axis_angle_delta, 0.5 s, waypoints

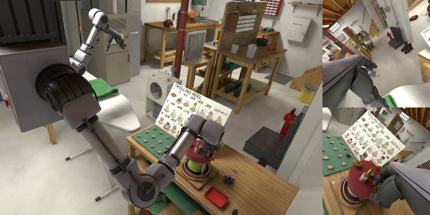R 516 -419 158, -1 -1 -100, 91 41 -1, 19, tips 15 30 124, 22 64 124, 5 65 125, -11 40 63, -27 38 57. L 592 424 415, 0 0 -100, -100 0 0, 96, tips 15 12 123, 26 -105 124, 5 -106 125, -16 -106 122, -40 -102 103. Base. Camera -148 -771 805, 61 60 -51, 73 -68 7

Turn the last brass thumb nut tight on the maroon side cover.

right position: 0.0 -0.1 0.2; rotation: 0.05 -0.02 1.00 18.9; gripper: 0.1; thumb: 0.2 2.2 -0.7; index: -0.1 -0.8 -0.2; middle: 0.0 -1.1 -0.4; ring: 0.0 0.0 0.0; little: 0.0 0.0 0.0
left position: 0.0 0.0 0.0; thumb: 0.0 0.0 0.0
base: 0.0 0.0 0.0
